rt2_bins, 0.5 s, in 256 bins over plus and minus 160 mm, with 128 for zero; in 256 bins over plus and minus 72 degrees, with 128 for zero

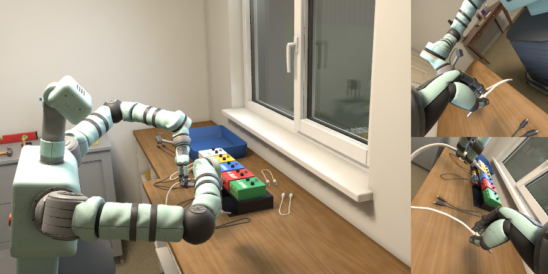R 543 34 154, 0 0 -100, 59 81 0, 7, tips 13 28 104, 20 46 105, 5 49 105. L 471 152 229, 0 -1 -100, 11 99 -1, 7, tips 13 -30 104, 20 -48 105, 5 -50 106. Base. Camera 138 -1240 804, 28 92 -29, 95 -31 -5

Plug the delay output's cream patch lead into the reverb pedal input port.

0 128 127 128 128 128 128 255 128 128 128 128 128 128 128 128 128 128 127 128 128 128 128 255 128 128 128 128 128 128 128 128 128 140 166 128
